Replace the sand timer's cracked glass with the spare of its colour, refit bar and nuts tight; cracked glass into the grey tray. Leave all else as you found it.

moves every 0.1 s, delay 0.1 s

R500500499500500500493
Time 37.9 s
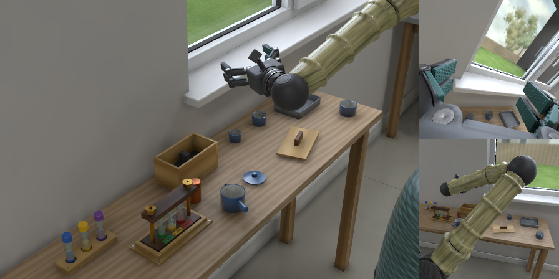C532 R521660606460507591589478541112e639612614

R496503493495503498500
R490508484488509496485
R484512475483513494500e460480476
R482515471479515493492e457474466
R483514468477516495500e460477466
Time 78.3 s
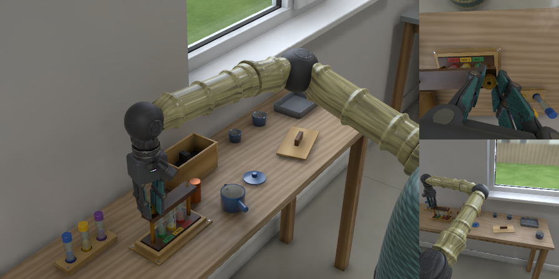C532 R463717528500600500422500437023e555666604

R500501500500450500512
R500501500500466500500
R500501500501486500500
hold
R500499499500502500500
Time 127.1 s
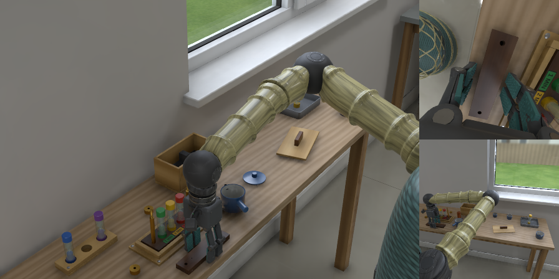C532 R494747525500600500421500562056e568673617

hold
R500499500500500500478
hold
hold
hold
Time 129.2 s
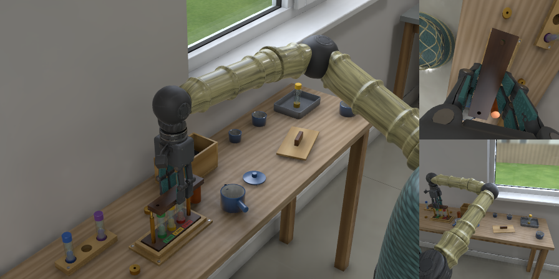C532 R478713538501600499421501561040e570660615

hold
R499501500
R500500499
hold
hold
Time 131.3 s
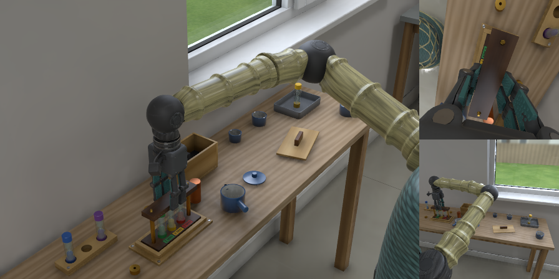C532 R473720542500600500421500561040e568664615

hold
hold
R500501499500500500514
hold
hold
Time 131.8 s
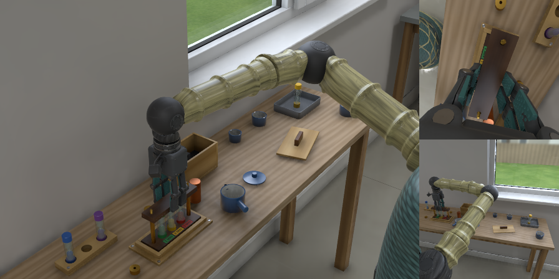C532 R473722542500600500421500561046e568664615

hold
R500492500500499500500
R500478500500496500500e500493498
R495471491500487500500e493492492
R487476476501474500497e480495482
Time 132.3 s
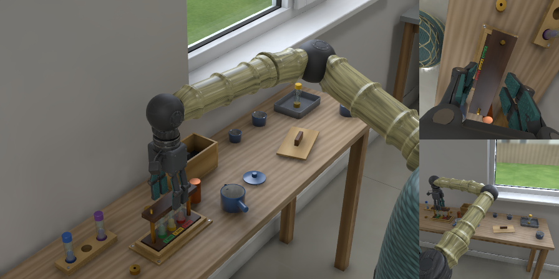C532 R473719542500600500420500560054e568663615

R479487463501467500495
R474495456500466500500
R473500454500466500500
R473503454500466500500
R476512459500464500496
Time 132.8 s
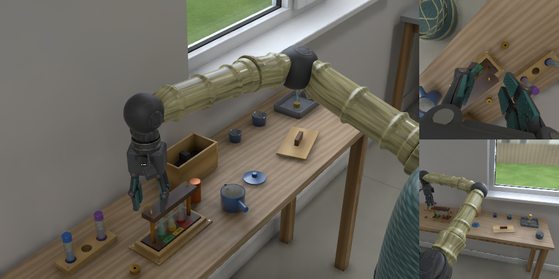C532 R462710523500600500400500505049e553662600

R482526468500462501500
R489536481500464501500
R495540492500469501500e491528498
R499537498500476500497e496527503
R501531500500481500500
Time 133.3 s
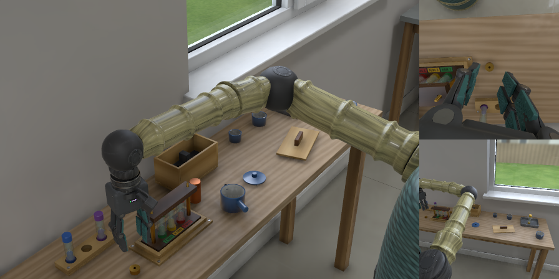C532 R453725508500600500418500442045e541673589

R501520501500487500500
R500508500
hold
R500499500
hold
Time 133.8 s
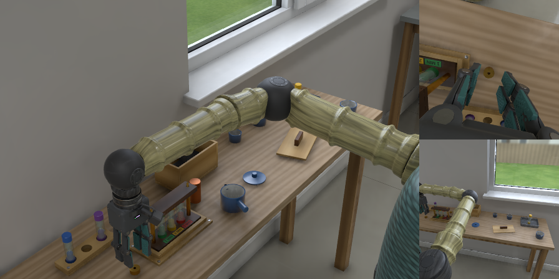C532 R453734508500600500432500427042e540679590

R500505500
R500514500
R500521500
R500522500
R500520500
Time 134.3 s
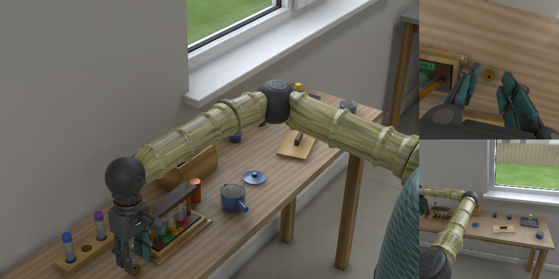C532 R453739508500600500431500427042e540681590

R500515500
R501509500
R501504500
hold
R500500499500500500477
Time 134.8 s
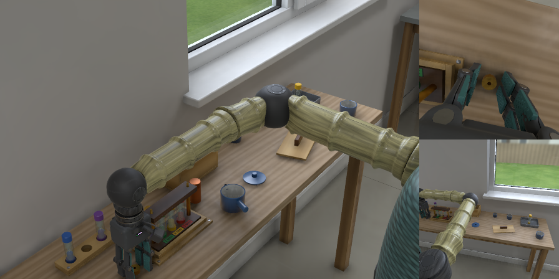C532 R453747508500600500431500427042e540685591

hold
hold
hold
hold
hold
R500500500500500500495
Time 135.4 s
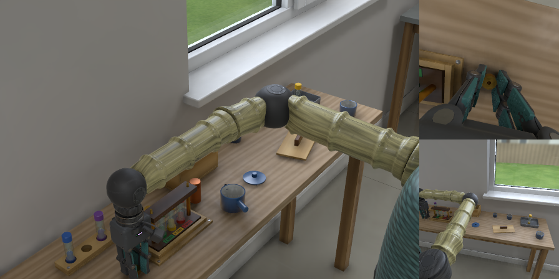C532 R453747508500600500431500427023e540685591

hold
hold
R500486500500496500500
R500471500500491500500
R500459500500483500500e502483499
R500453500500475500500e502481498
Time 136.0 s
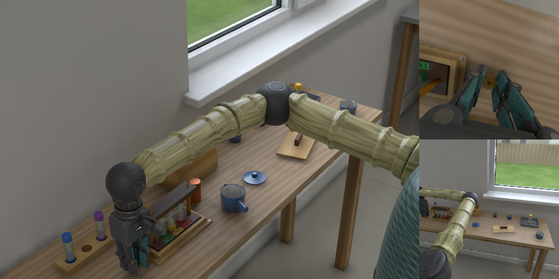C532 R453741508500600500436500423023e540681591

R501450502500471500500e502480498
R502451505500469500500
R505461516500468500500
R508471528501468500500
R511483533500472500500
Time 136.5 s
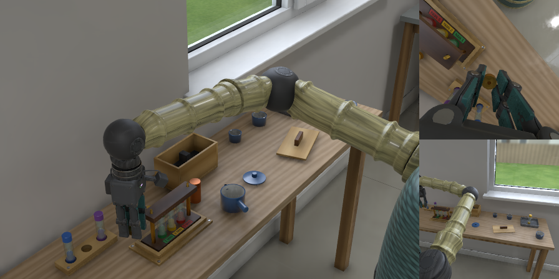C532 R454716511500600500486500401023e543672592

R510492531500478499500
R508499525501484499500
R506502517501489500500
R503502509500494500500
hold
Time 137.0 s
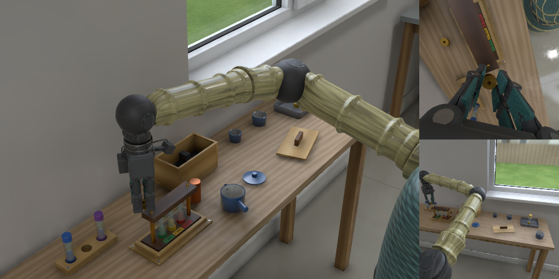C532 R459711526500600500524500403023e551671602

hold
hold
hold
R502501501
R504501501
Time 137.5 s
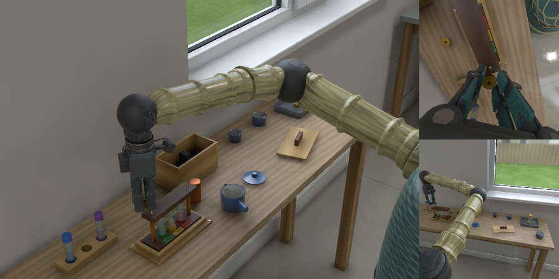C532 R459712527500600500526500403023e551672602

R505501502
R505501502
R505502501
R505502501
R504502501e502504503
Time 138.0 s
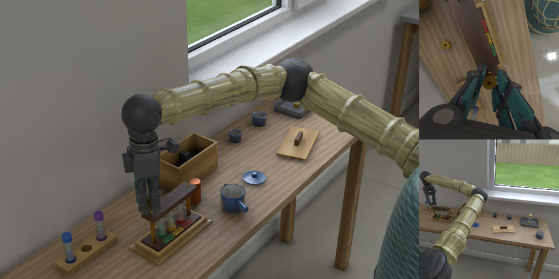C532 R462713528500600500525500403023e553672604

R502503501e501505502
R501505500e500504501
R500505500
R500504500
R500505500
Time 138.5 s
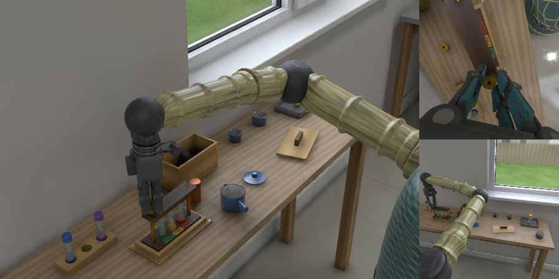C532 R463715528500600500526500403023e554674605

R501505500
R501505500
hold
hold
R501501500
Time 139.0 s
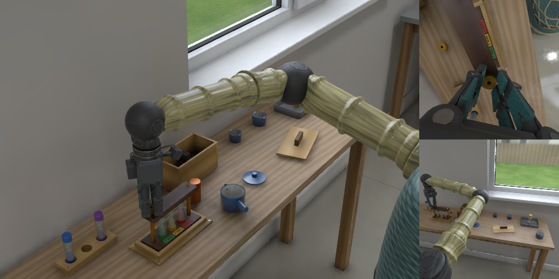C532 R463717528500600500526500403023e554675605

hold
hold
R501501500500521500500
R501501501500543500500
R501501501500551500500e501495500
R500501501500552500500
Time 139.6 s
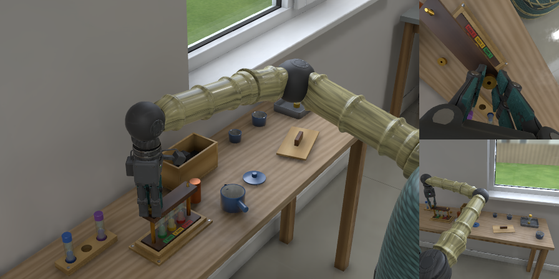C532 R463717528499600500485500401023e554673605

R500501501500552500500
R501501501500552500500
R501501501500552500500
R501501501500552500500e502494500
R501501501500552500500
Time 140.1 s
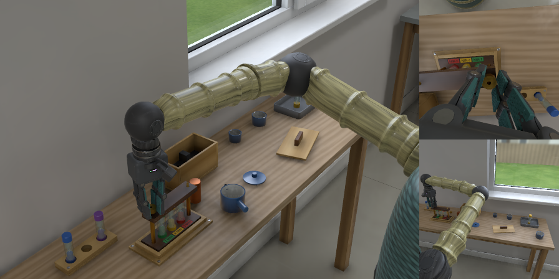C532 R463717528500600500414500448023e555668605

R502501501500552500500
R502501501500552500500
R502501501500552500500
R501501501500552500500e503491499
R502501501500552500500
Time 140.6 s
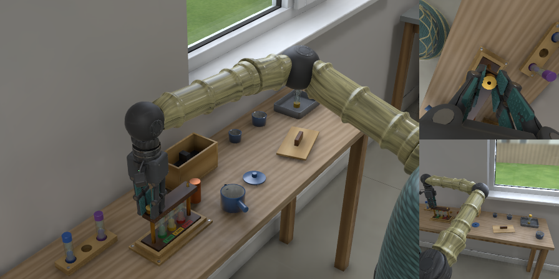C532 R463717528500600500414500551023e556663604

R502501501500552500500
R502501501500552500500
R502501501500552500500e502489498
R501501501500552499500
R501501501500552499500
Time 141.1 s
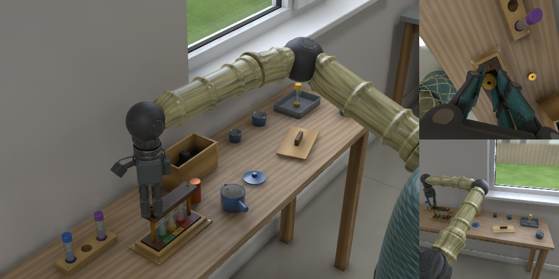C532 R463717528499600500494500600023e558657603

R502501501500552500500
R502501501500552500500
R501501501500552500500e503486495
R501501501500552499500
R501501501500552499500
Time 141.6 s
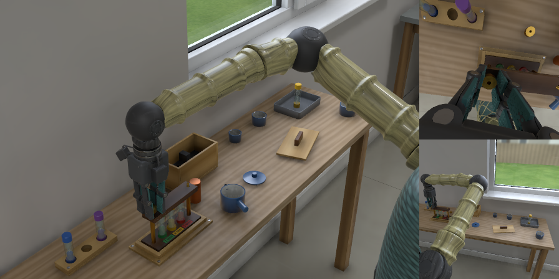C532 R463717528500600500579501561023e559649600

R501501501500552500500
R501501501500553500500e503483492
R501501501500554500500
R501501501500542500512
R501501500501520499500
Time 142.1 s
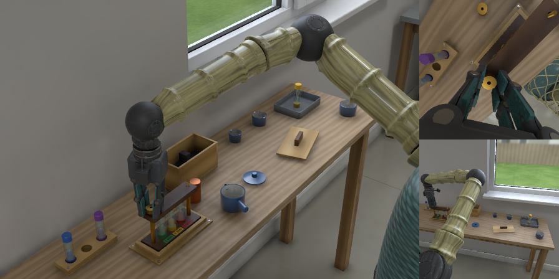C532 R463717528499600499595500469022e561639596

hold
R500500500500501500500
R501499500500488500500
R501499500500466500500
R499500499500452500500e496520510
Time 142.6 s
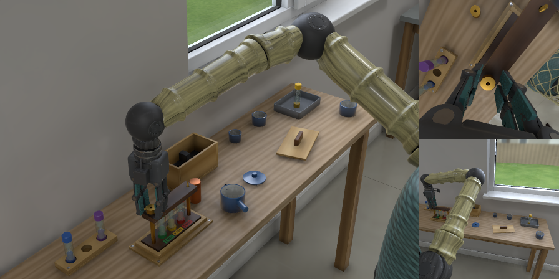C532 R464717528500600500596500473035e561638595

R499500500500448500500
R500500500500449500500
R501500500500449500500
R500500500500449500500e497518507
R500500500501449500500
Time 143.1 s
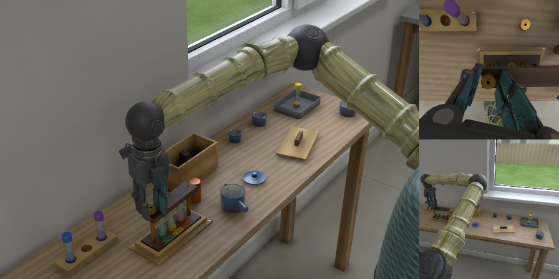C532 R463717528500600500576500565035e559647600

R500500500500449500500
R500499499500448500500
R500500500500449500500e496516504
R500500500501449500500
R500500500501449500500
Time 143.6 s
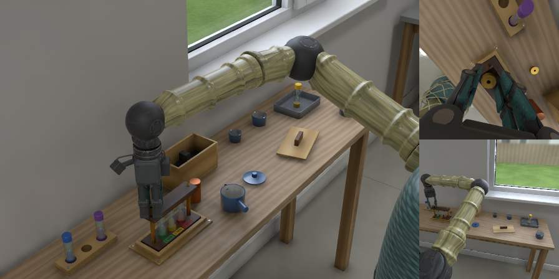C532 R463717529500600500489500599035e558656602

R500499499500449499500
R500500499500449499500e497515503
R500501500500449500500
R501500500500449500500
R500499500500449500500
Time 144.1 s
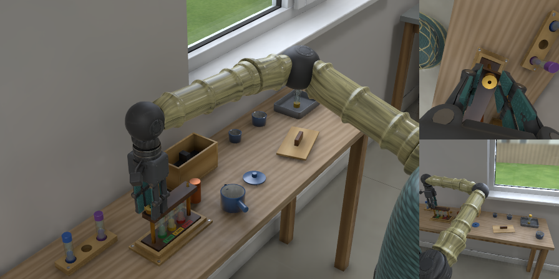C532 R463717529500600500416500555035e556663604

R500500499500449500500e497513502
R500501500501449500500
R500501500501449500500
R500499499500449499500
R500500499500449499500e497510500
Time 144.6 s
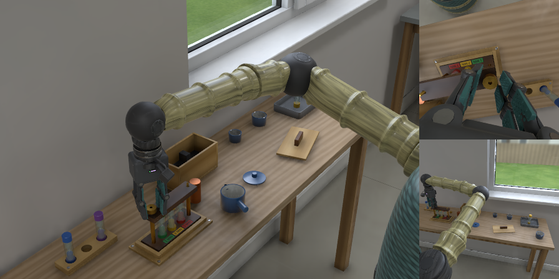C532 R463717529500600500412500452035e555668605

R500500500500449500500
R500500500500449500500
R500499500500457500500e499508501
R500500499500477500500
hold
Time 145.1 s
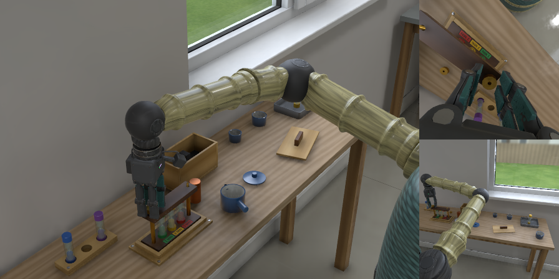C532 R463717529500600500479500402035e554673605

hold
R500500500500500500484
R500500500
hold
hold
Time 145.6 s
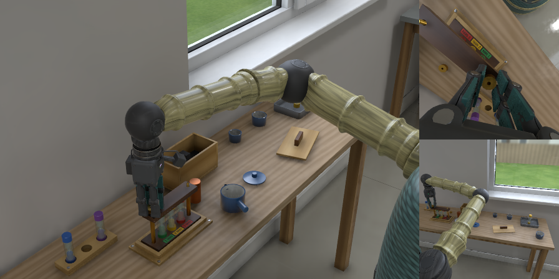C532 R463717528500600500481500402023e554674605

R500500500501502500500
R500500500501518500495
R500499500500538500500
R500499500500548500500e502493500
R501500499500551500500
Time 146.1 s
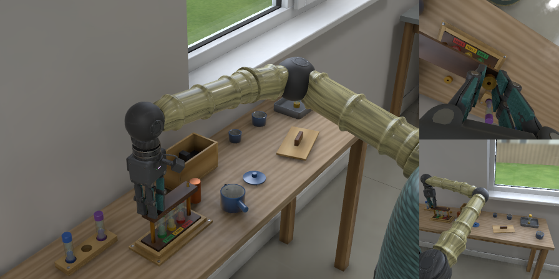C532 R463717528500600500446500416023e554672605

R501500499500551500500
R500499500500551500500e502491499
R500500500500551500500
R500500500500551500500
R501499500500552500500e502491499
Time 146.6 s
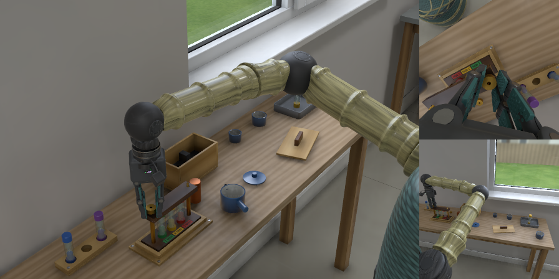C532 R463717528500600500400500497023e555667604

R501500500500551500500
R501500501500551500500
R501500500500551500500
R501500501500551500500e502489498
R501500500500551500500
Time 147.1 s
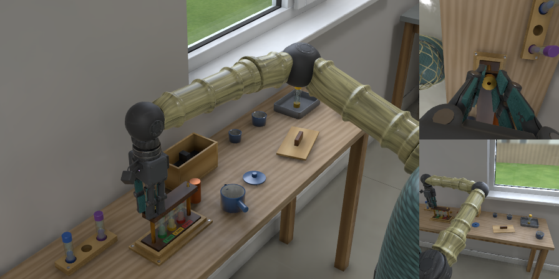C532 R463717528500600499434500575023e557661604

R501500500500552499500
R501500500500552499500
R501500500500552500500e502488496
R501500501500551500500
R501500501500550500500
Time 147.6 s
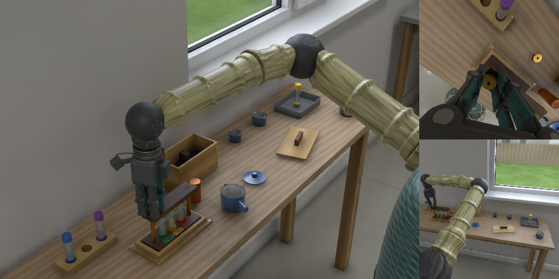C532 R463717528499600499535501594023e558654602

R501500500500551500500
R501500500500551499500
R500500500500551499500e502485493
R500500500501551500500
R501500500501552500500
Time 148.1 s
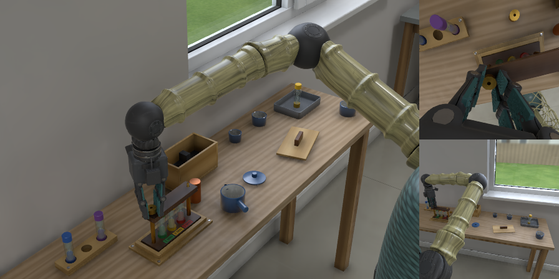C532 R463717528500600499597501524023e560646599

R501500500500553500512e503482491
R500500500500540500500
R500499500500518500500
hold
hold
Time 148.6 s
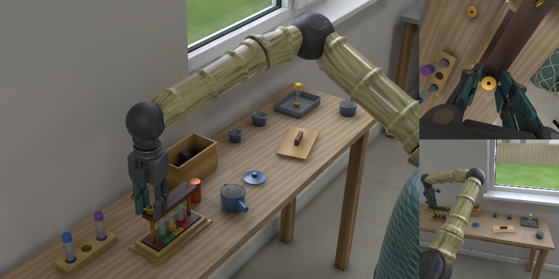C532 R463717528499600500591500459035e561638595

R500500500500485499500
R500500499501464499500
R500500500500451500500
R500500500500448500500e496521510
R500500500500449500500
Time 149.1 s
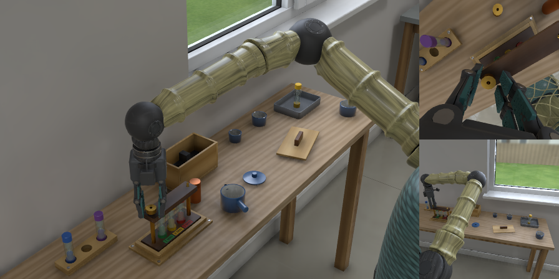C532 R463717528500600500599500514035e560642597

R500500500500449500500
R500500499500449500500
R500500499500449500500
R500500500500449500500e496517505
R500500500501449500500
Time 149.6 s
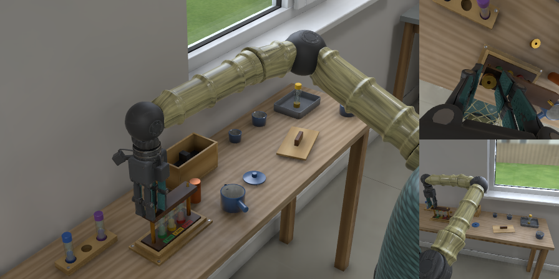C532 R463717528500600500544500590035e558651601

R500500499500448500500
R500500499500448500500
R500500500500449500500e497516504
R500500500500449499500
R500500500500449499500
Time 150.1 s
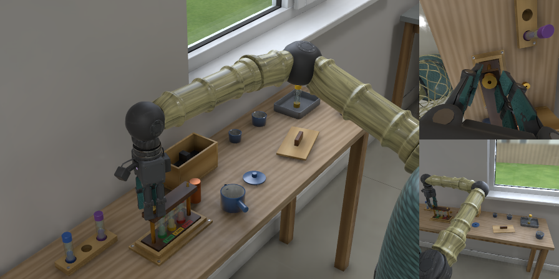C532 R463717528500600500459500591035e557660603

R500500499500449500500
R500500500500449500500
R500500500500449500500e498512502
R500500499500449500500
R500501500501449500500
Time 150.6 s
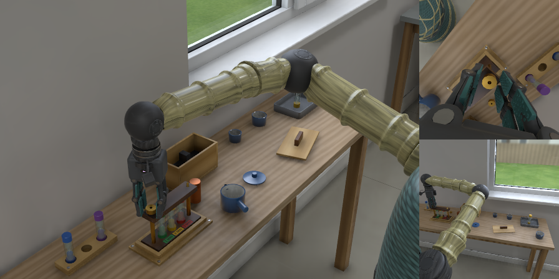C532 R463717528500600500400501507035e556666604

R500499500501449500500e498509501
R501500499500449500500
R500501499500449500500
R500500500500449500500
R500499500500448500500e498510501
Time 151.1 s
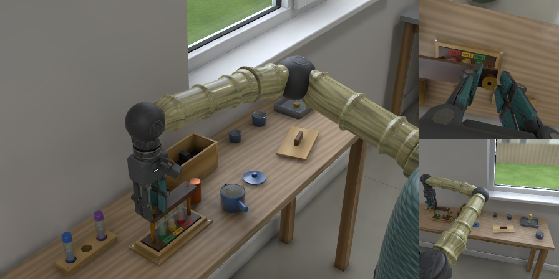C532 R463717528500600500438500422035e555671605

R500500500500459500500
R500501500500479500500
hold
hold
hold
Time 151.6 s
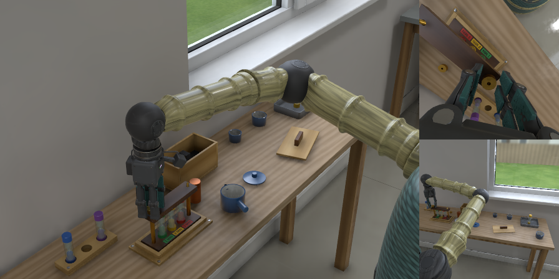C532 R463717528500600500482500402035e554674605

R500500500500500500484
hold
hold
hold
R500499500500510500500
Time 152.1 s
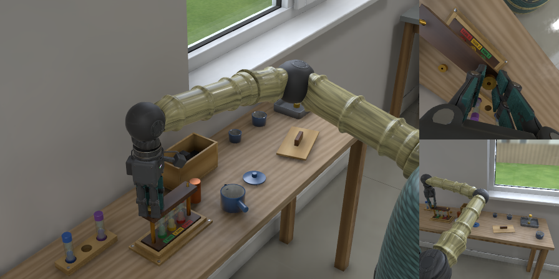C532 R463717528500600500482500402023e554674605

R500499500500531500495
R500499500500546500500e499495498
R500499500500550500500
R500500500500551500500
R501500500500551500500
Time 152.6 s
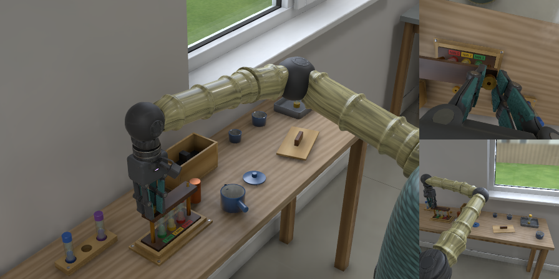C532 R463717528500600500429500429023e554672605

R501500500500551500500
R501500500500551500500e502492499
R501500500500551500500
R501500500500551500500
R501500501500551500500
